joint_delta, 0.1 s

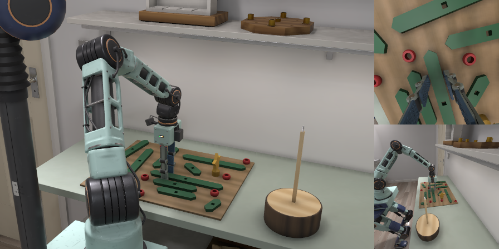R joints -41 39 -41 99 31 54 78, 528 101 31, 0 0 -100, 100 0 0, 36. Torso joints 316. Base. Camera -661 -467 746, 85 36 -38, 39 -92 2

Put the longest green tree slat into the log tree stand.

R500500500500500500500484
